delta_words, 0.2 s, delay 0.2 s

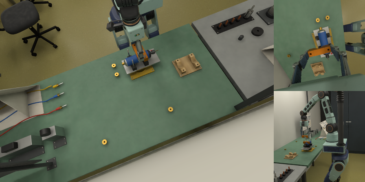R -62 596 435, 1 100 0, -36 1 93, 85. Base. Camera 789, -10 93 36, 99 11 0

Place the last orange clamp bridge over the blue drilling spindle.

R left 42 down 16 away 14 tipaway 0 close 10 B500500500
